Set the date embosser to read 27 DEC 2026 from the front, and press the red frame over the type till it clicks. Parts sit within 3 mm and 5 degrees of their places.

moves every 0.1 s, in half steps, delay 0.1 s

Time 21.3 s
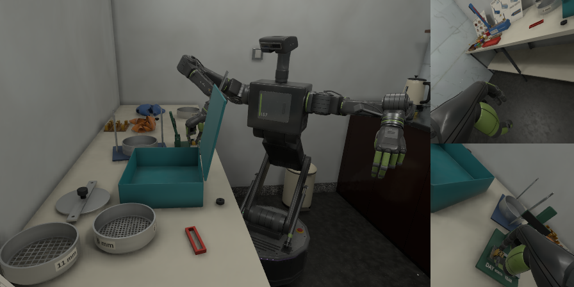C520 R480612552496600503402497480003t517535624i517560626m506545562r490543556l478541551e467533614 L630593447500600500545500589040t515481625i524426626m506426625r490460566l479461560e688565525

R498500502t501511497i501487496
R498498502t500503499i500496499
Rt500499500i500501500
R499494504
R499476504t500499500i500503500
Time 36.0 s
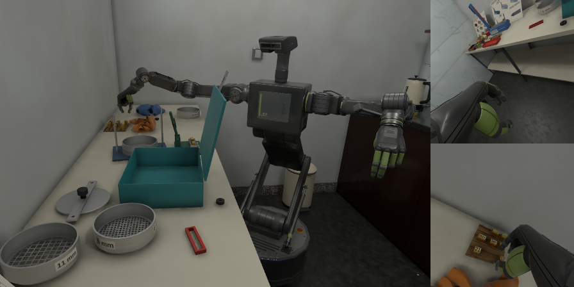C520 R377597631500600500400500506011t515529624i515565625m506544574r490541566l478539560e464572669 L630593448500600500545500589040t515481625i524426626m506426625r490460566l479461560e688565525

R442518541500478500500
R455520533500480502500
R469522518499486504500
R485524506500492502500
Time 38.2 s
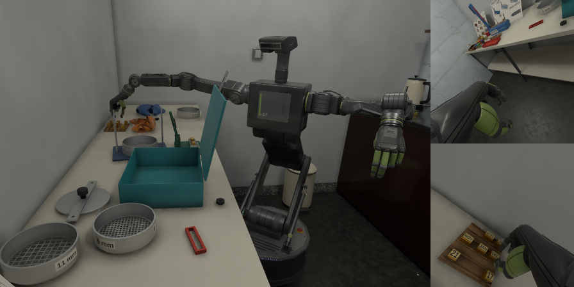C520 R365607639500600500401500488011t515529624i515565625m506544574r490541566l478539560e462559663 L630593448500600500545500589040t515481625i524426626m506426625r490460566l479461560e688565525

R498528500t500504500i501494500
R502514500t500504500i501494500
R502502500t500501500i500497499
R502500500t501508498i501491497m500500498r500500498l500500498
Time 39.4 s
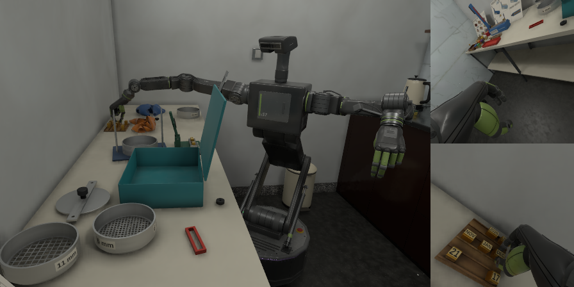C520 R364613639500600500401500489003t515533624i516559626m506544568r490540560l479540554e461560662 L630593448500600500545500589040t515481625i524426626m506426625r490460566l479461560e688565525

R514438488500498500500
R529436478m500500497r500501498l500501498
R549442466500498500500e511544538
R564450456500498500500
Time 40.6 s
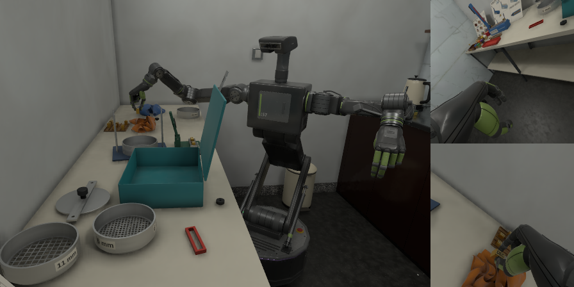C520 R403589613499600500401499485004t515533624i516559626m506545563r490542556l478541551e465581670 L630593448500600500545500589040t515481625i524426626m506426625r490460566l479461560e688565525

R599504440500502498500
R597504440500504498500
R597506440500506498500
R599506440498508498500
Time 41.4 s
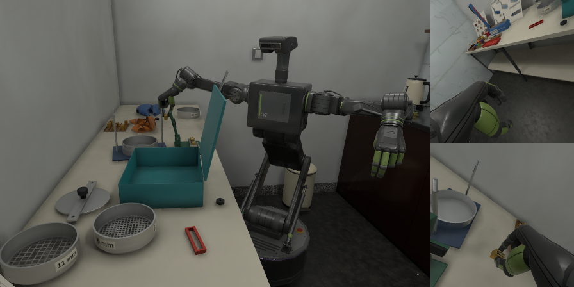C520 R445590589498600500400498495004t515533624i516559626m506545563r490542556l478541551e464553666 L630593448500600500545500589040t515481625i524426626m506426625r490460566l479461560e688565525

R605506453498512498500e515398417
R602510447501510496500e519404400
R589518435501500496500e522422390
R571528420501490496500e515454387
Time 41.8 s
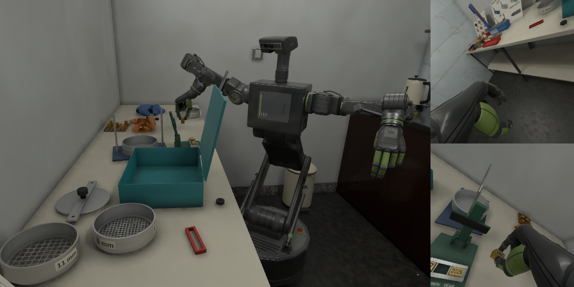C520 R467591579498600500400498505004t515533624i516559626m506545563r490542556l478541551e468529649 L630593448500600500545500589040t515481625i524426626m506426625r490460566l479461560e688565525

R549540416501478496500e505484400
R526550421501468496500
R511552445501472496500
R503548476498482498500
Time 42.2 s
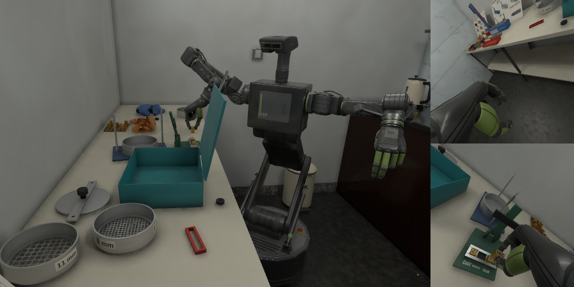C520 R478599562499600500400499491004t515533624i516559626m506545563r490542556l478541551e470523627 L631594447500600500545500589040t515481625i524426626m506426625r490460566l479461560e688565525

R501532496498492498500
hold
hold
hold
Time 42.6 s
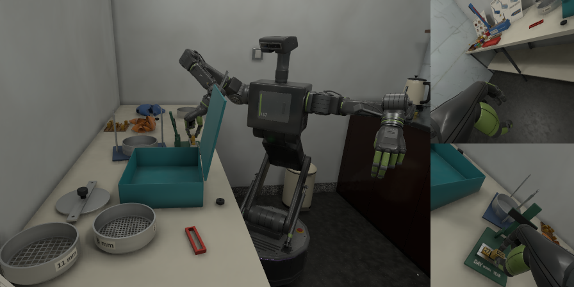C520 R478606558500600500401500483004t515533624i516559626m506545563r490542556l478541551e469526624 L630593448500600500545500589040t515481625i524426626m506426625r490460566l479461560e688565525

hold
hold
R499500504
R499500506
hold
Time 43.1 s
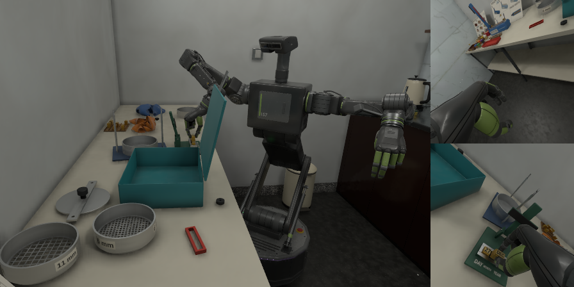C520 R479606559500600500401500483004t515533624i516559626m506545563r490542556l478541551e469526624 L630594447500600500545500589040t515481625i524426626m506426625r490460566l479461560e688565525

hold
R498498502
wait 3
R500500502
R500506502502500502500
R498508502501498504500
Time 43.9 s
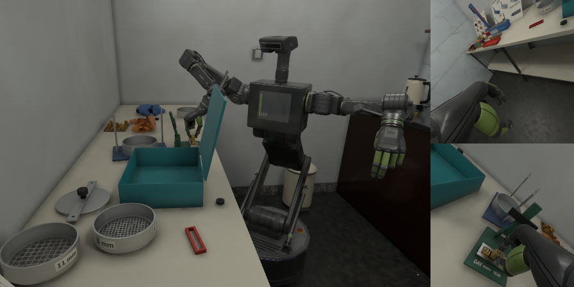C520 R478607559500600500401500483004t515533624i516559626m506545563r490542556l478541551e469526624 L630593447500600500545500589040t515481625i524426626m506426625r490460566l479461560e688565525

R498510502501498504500
R500510502
R500510502
R498510502
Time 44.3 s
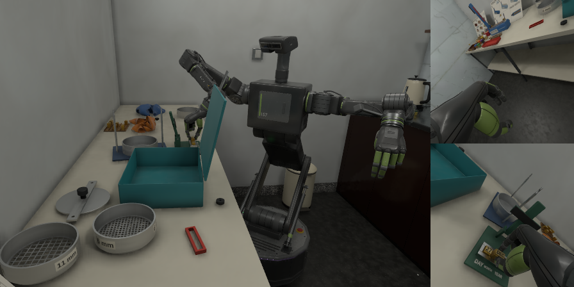C520 R478609559498600501402498482004t515533624i516559626m506545563r490542556l478541551e469526622 L630594447500600500545500589040t515481625i524426626m506426625r490460566l479461560e688565525

R499510504
R499508504
R500504502
R500502502
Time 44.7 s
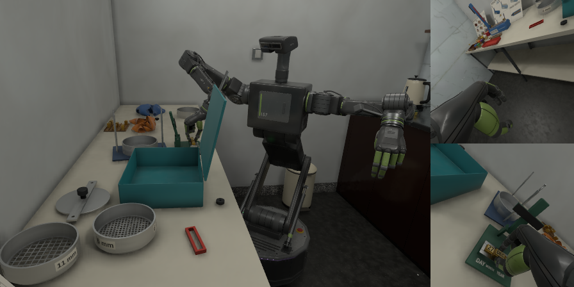C520 R478611559498600501402498482004t515533624i516559626m506545563r490542556l478541551e469527620 L630593447500600500545500589040t515481625i524426626m506426625r490460566l479461560e688565525

hold
hold
Rt502510497i502489496
R498500504t500502500i500498500
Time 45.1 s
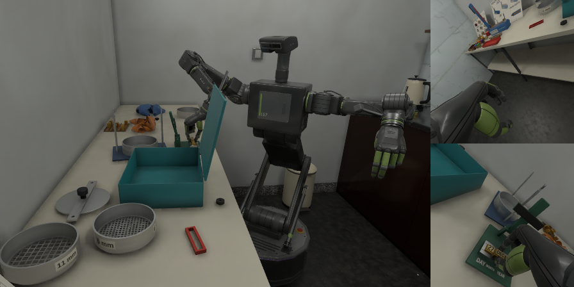C520 R478611559498600501402498482003t515534624i516559626m506545563r490542556l478541551e469527620 L630593447500600500545500589040t515481625i524426626m506426625r490460566l479461560e688565525

R499498504t500498500i500502500
R500494502t500499500i500501500
R500478502t500498499i500502499
R499460504500496500500t500496500i499505500m500500501
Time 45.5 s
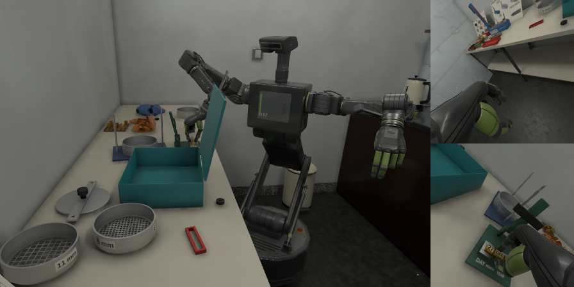C520 R478611559498600501402498482006t515532624i516561626m506545563r490542556l478541551e469527621 L630594447500600500545500589040t515481625i524426626m506426625r490460566l479461560e688565525

R507440511500478500500i499506500m500501503r500498503l500499501e497494556
R514426520500456500500m500499506r500498506l501498505
R521418527500442498500t500498500m500497506r500499505l500499504
R524416531500438498500m500499506l501499506
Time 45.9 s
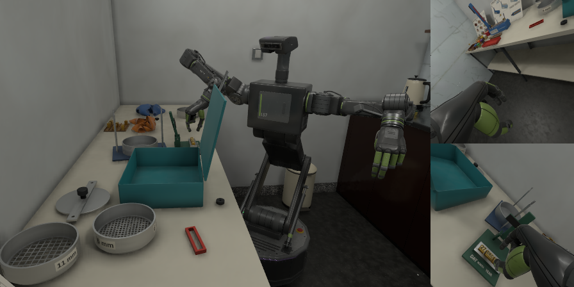C520 R480597561498600501408498460013t515528624i515567626m506545568r490540560l478540554e468526632 L630594447500600500545500589040t515481625i524426626m506426625r490460566l479461560e688565525

R528416534500436500500m500500505r500500502
R532420536502436500500r500500502l501499504
R537426541502436498500r500500502l500500502
R539430543502436498500m500500501r500500502
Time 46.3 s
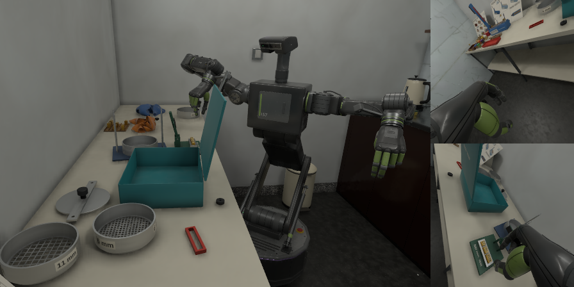C520 R488577569499600499442499418014t515527624i515567626m507544573r490540564l479539559e467536658 L630593448500600500545500589040t515481625i524426626m506426625r490460566l479461560e688565525

R537436543502442498500r500500502
R533444539502448498500e495534520
R525458527502460500500
R516474518502474500500
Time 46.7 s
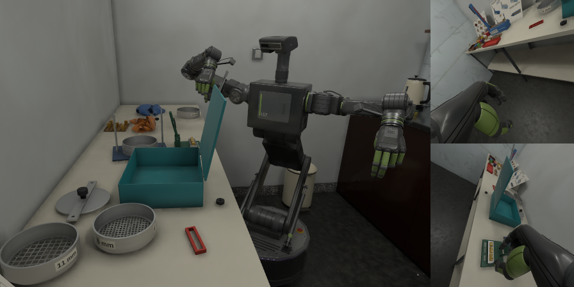C520 R495566577500600499474499403014t515527624i515567626m507543574r490540566l478539560e466543664 L630593448500600500545500589040t515481625i524426626m506426625r490460566l479461560e688565525

R507488509502488498500
R502496502502496498500
hold
hold
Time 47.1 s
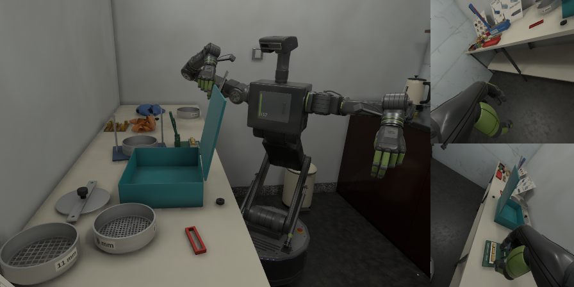C520 R497563578500600500483500401014t515527624i515567626m507543574r490540566l478539560e466544665 L630593448500600500545500589040t515481625i524426626m506426625r490460566l479461560e688565525

hold
hold
R498500500
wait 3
B501503494
B502509485
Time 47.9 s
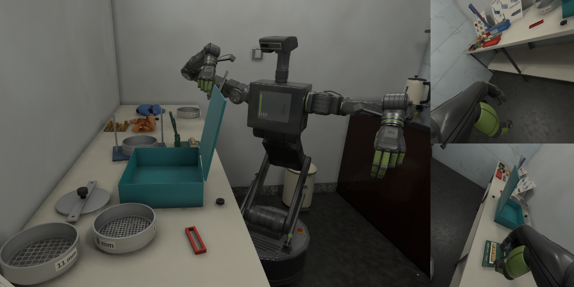C520 R496563578500600500482500402014t515527624i515567626m507543574r490540566l478539560e467544665 L630593447500600500545500589040t515481625i524426626m506426625r490460566l479461560e688565524

R500498498 B503517473
B504523463
B506528454
B508533446
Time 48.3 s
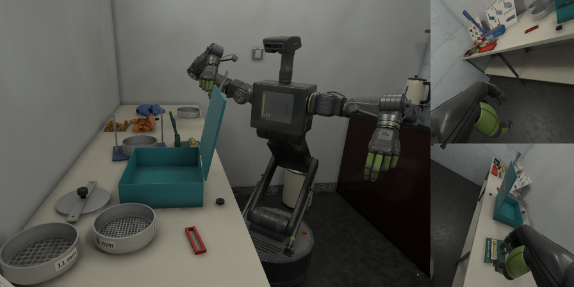C520 R499563581500600500474500404014t515527624i515567626m507543574r490540566l478539560e475543669 L621593439500600500553500585040t515481625i524426626m506426625r490460566l479461560e686565514

B509538438
B510542431
B511544427
B512546423
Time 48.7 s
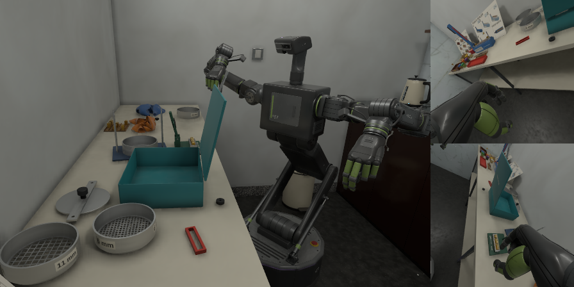C520 R507563587500600500455500410014t515527624i515567626m507543574r490540566l478539560e499543677 L598593424500600500568500573040t515481625i524426626m506426625r490460566l479461560e677565486

B512547421
B512547421
B512546424
B511545426
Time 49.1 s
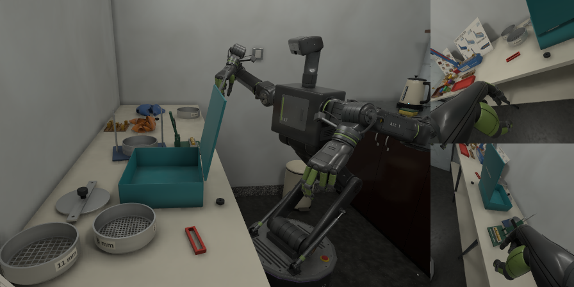C520 R517563591500600500435500424014t515527624i515567626m507543574r490540566l478539560e530544681 L567593411500600500584500555040t515481625i524426626m506426625r490460566l479461560e659565453

B510542430
B509538436
B508534444
B507529453
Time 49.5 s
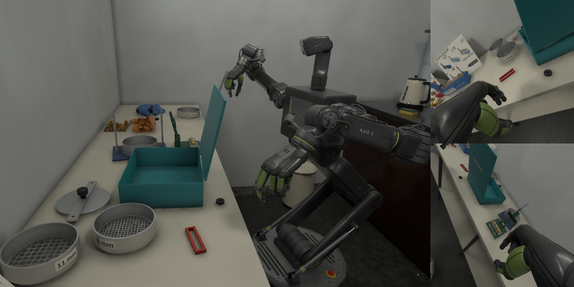C520 R527563593500600500420500440014t515527624i515567626m507543574r490540566l478539560e564544677 L536594406500600500594500535040t515481625i524426626m506426625r490460566l479461560e631565423

B505523462
B504517471
B502511482
hold
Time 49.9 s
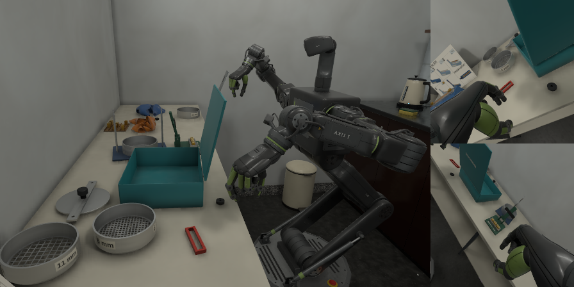C520 R531563593500600500415500447014t515527624i515567626m507543574r490540566l478539560e575544674 L523593406500600500597500526040t515481625i524426626m506426625r490460566l479461560e620565416

hold
hold
hold
hold
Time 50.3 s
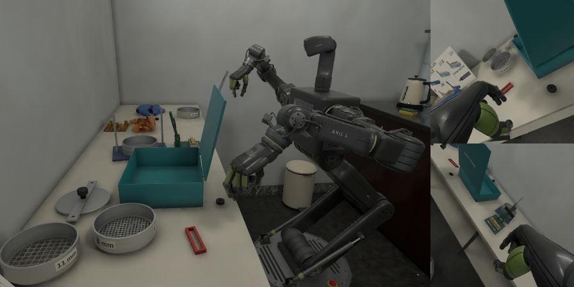C520 R531563593500600500415500448014t515527624i515567626m507543574r490540566l478539560e576544673 L523593407500600500597500526040t515481625i524426626m506426625r490460566l479461560e619565415

hold
hold
hold
hold
L492504485500498500500
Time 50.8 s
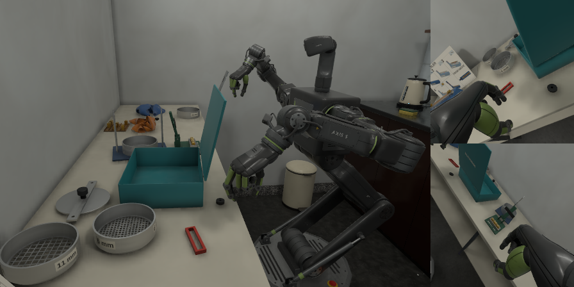C520 R531563593500600500415500448014t515527624i515567626m507543574r490540566l478539560e576543673 L523593407500600500597500526040t515481625i524426626m506426625r490460566l479461560e619565415

L482514469500494500500
L466532463500492500500
L454548466500490500500
L441556470
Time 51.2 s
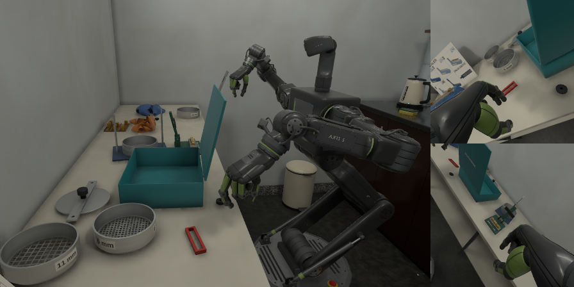C520 R531563593500600500415500448014t515527624i515567626m507543574r490540566l478539560e576543673 L519597401500600500596500529040t515481625i524426626m506426625r490460566l479461560e615565415

L433554475498494500500
L428532481498492500500
L426506482500490502500
L429492491500494502500
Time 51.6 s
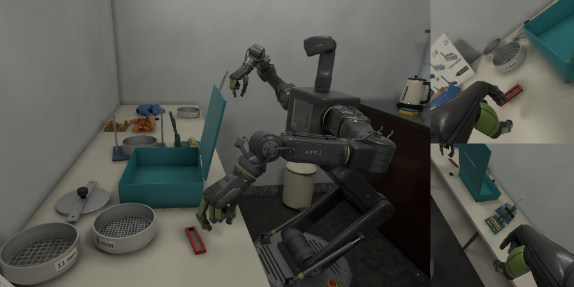C520 R531563593500600500415500448014t515527624i515567626m507543574r490540566l478539560e576543673 L505608395501600500594499535040t515481625i524426626m506426625r490460566l479461560e601567417

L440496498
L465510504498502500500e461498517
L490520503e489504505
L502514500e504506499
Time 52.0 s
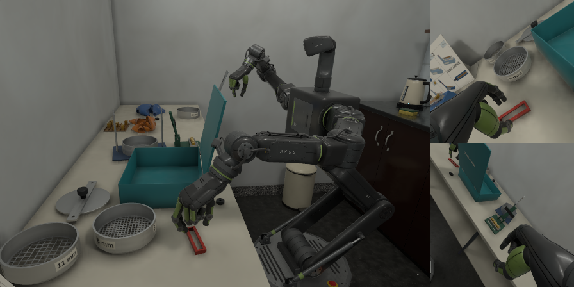C520 R531563593500600500415500448014t515527624i515567626m507543574r490540566l478539560e576543673 L492609394501600500593499536040t515481625i524426626m506426625r490460566l479461560e587567423

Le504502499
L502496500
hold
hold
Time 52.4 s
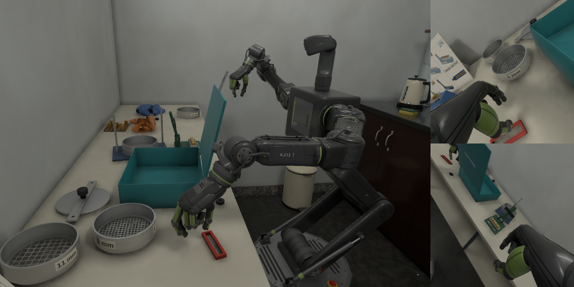C520 R531563593500600500415500448014t515527624i515567626m507543574r490540566l478539560e576543673 L492611393500600500593500536040t515481625i524426626m506426625r490460566l479461560e587567422

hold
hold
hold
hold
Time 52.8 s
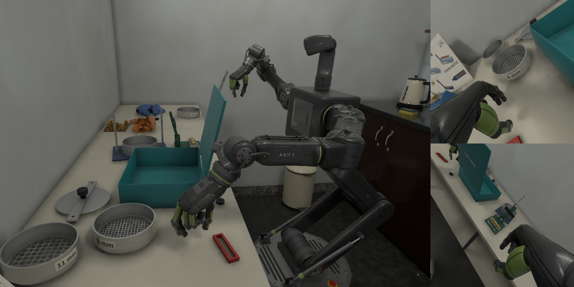C520 R531563593500600500415500448014t515527624i515567626m507543574r490540566l478539560e576543673 L492611394500600500593500536040t515481625i524426626m506426625r490460566l479461560e587567422

hold
L502496502
hold
hold
L502496500
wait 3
L525496495
L548496488500498502500
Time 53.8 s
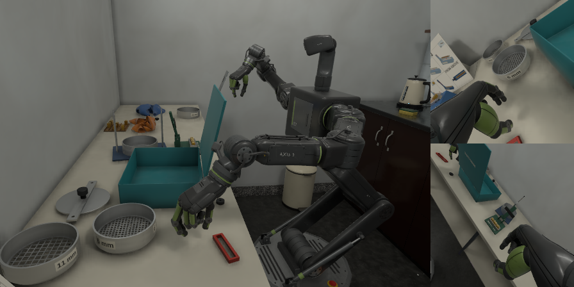C520 R531563593500600500415500448014t515527624i515567626m507543574r490540566l478539560e576543673 L492610394500600500593500536040t515481625i524425626m506426625r490460566l479461560e587567422

L571496479500494502500
L582496476500494500500
L569496479500496500500
L546496488502496500500
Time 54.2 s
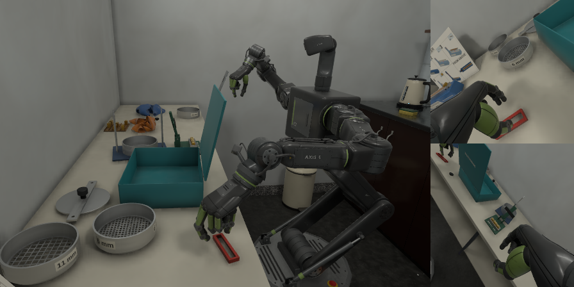C520 R531563593500600500415500448014t515527624i515567626m507543574r490540566l478539560e576543673 L508610389499600499592501540040t515481625i524426626m506426625r490460566l479461560e601568417

L523498495
hold
hold
hold
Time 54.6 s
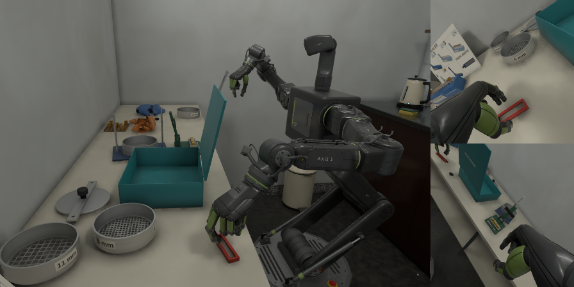C520 R531563593500600500415500448014t515527624i515567626m507543574r490540566l478539560e576543673 L512610388499600500591501541040t515481625i524426626m506426625r490460566l479461560e607568416

L500496502
hold
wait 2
L500514500
L500530500t500494500i500506500m500505500
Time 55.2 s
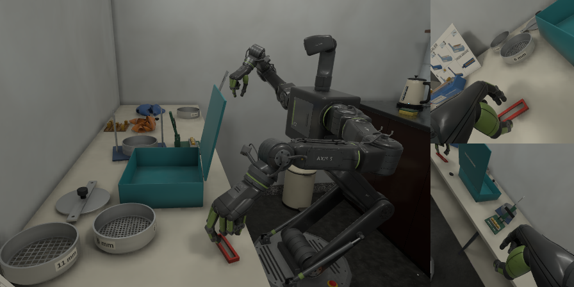C520 R531563593500600500415500448014t515527624i515567626m507543574r490540566l478539560e576543673 L512610388499600500591501541040t515481625i524426626m506426625r490460566l479461560e607568416

L500534502498500498500
L500528502t500494500i500506500m500505500
L500516502t500495500i500506500m500505500
Lt500495500i500506500m500505500
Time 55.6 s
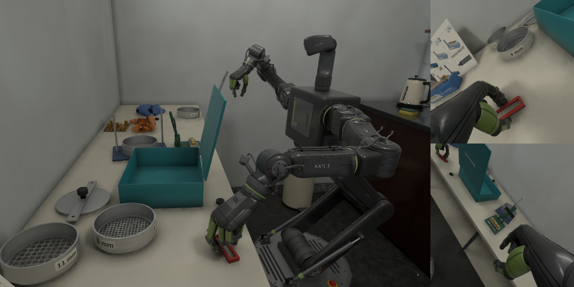C520 R531563593500600500415500448014t515527624i515567626m507543574r490540566l478539560e576543673 L512617388500600499591500541028t515474625i524432626m506431625r490460566l479461560e607569416

Lt499500500m500505500
Lt500494499i499504499m500502499
Lt501483495i499508497m500506497r500500497l500500498
Lt503472490i498513495m500510495
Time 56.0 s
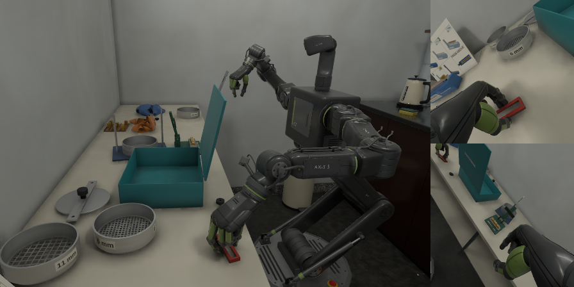C520 R531563593500600500415500448014t515527624i515567626m507543574r490540566l478539560e576543673 L512617388500600499591500541024t515474625i524435626m506434625r490460566l479461560e607570416

Lt504470489i498514495m500512495r500500497l501500497
Li498515495m499513495r500500497
L500494500r500500497l501499498
L500478502r500500497l500500498
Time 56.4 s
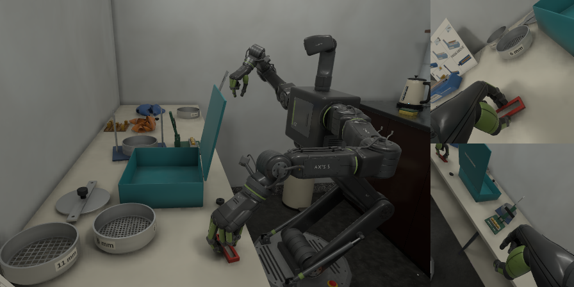C520 R531563593500600500415500448014t515527624i515567626m507543574r490540566l478539560e576543673 L512617388500600499591500541022t515472624i524435625m506435625r490460562l479460557e607570416

L501460508r500500497l500500498
L507458537
L515466569t504471489i497516495m500513495r500499497l500499498
L520478591500496500500t501490496i499508498m500505499l500499498
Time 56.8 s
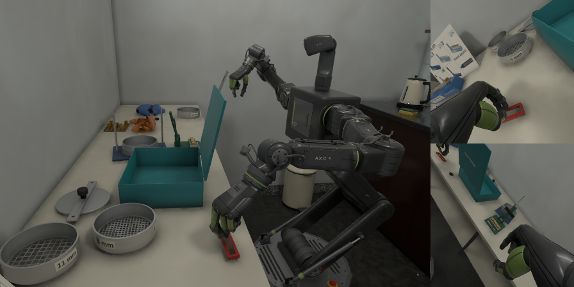C520 R531563593500600500415500448014t515527624i515567626m507543574r490540566l478539560e576543673 L513610393500600499591500541000t517452618i523445623m505446621r490460559l479460554e608568416

L521486600500492500500t498512506i501498502m501496504r500500507l500501506
Re500500498 L512494566500494500500t498511506i501499502m501497504e512492500
L503498521t499507504i500500501m501499503
Lt500499501i500503500m500503501
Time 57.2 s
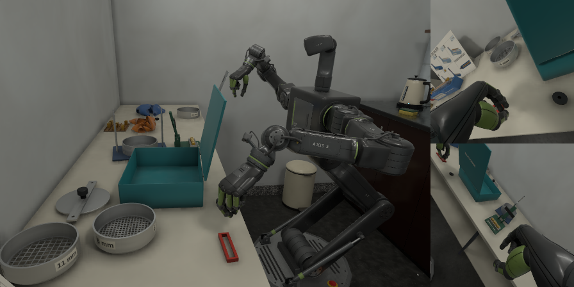C520 R531563593500600500415500448014t515527624i515567626m507543574r490540566l478539560e576543673 L516608409500600499590501545003t515461624i524443625m507443624r490460565l478461559e613567415

L500498500502500498500t500496500i500504500m500504500
L500498502t500496500i500504500m500505500
Li500504500
Lt501493498i499503499m499504499l500500499
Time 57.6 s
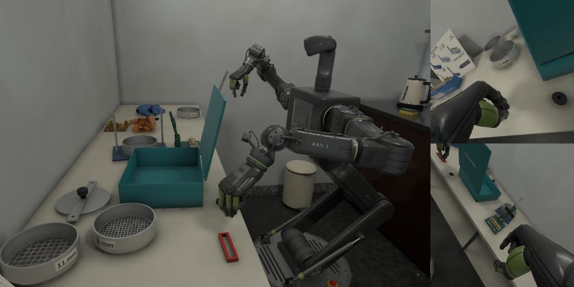C520 R531563593500600500415500448014t515527624i515567626m507543574r490540566l478539560e576543673 L516608409500600500589500545000t515459624i524447625m507448625r490460566l478461560e613567415

L499488494500502500500t501497498i500499499m499499498
L498474486500504500500t500509500i501489501m500488500l501500500
L496462469500510500500t500521501i502481501m500480501
L494458453500516500500t500522501i500481501m500480501
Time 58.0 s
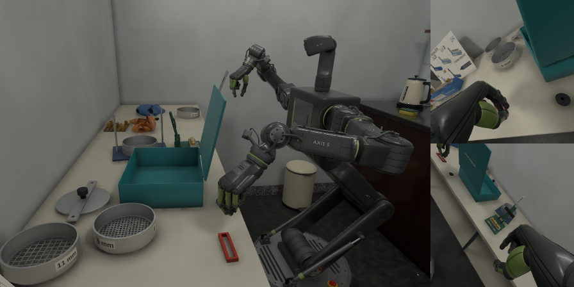C520 R531563593500600500415500448014t515527624i515567626m507543574r490540566l478539560e576543673 L515605407500600500591500542005t515462624i524442625m506442625r490460566l479461559e613566415

L492472438500522500500m500488500
L489496430500524502500
L490522438500522502500
L494542455500516500500
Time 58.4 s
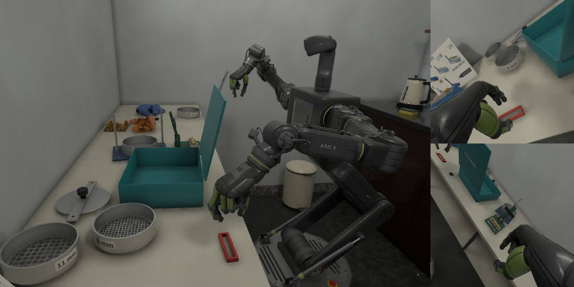C520 R531563593500600500415500448014t515527624i515567626m507543574r490540566l478539560e576543673 L513601393500600500596500527039t515480624i524426626m506426625r490460566l479461559e609566416

L497544475498510500500
L499532492
L502516500
L502506502
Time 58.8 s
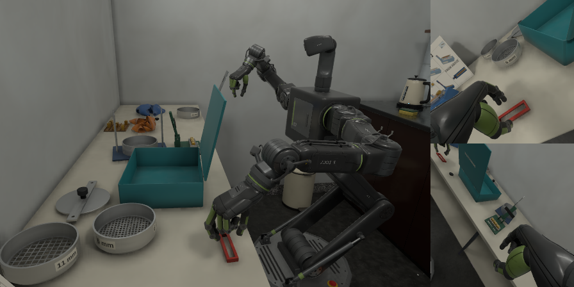C520 R531563593500600500415500448014t515527624i515567626m507543574r490540566l478539560e576543673 L513610388500600500598500521040t515481624i524426626m506426625r490460566l479461559e607568416

hold
hold
hold
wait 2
L502508502
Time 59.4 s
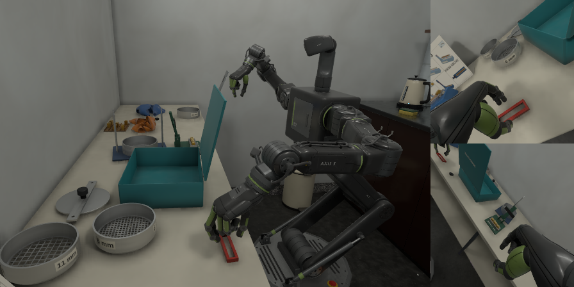C520 R531563593500600500415500448014t515527624i515567626m507543574r490540566l478539560e576543673 L513610388500600500598500521040t515481624i524426626m506426625r490460566l479461559e607568416

L499520504502500500500
L500524502
L500522502
L502520502
